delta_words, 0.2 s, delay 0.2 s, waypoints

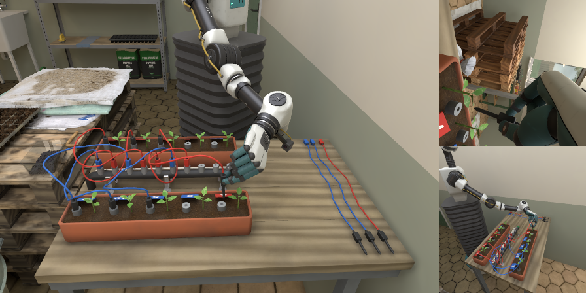R 21 427 542, -82 54 -21, 21 -6 -98, 0, tips 18 36 124, 16 58 126, 7 45 63, -10 44 56, -22 42 51. Base. Camera 586, 1 53 85, 100 -1 0

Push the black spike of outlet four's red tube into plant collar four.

R left 1 down 16 ccw 1 tipleft 1 close 1t500514495i502485494m500500499r500499499l500500499 B500500500
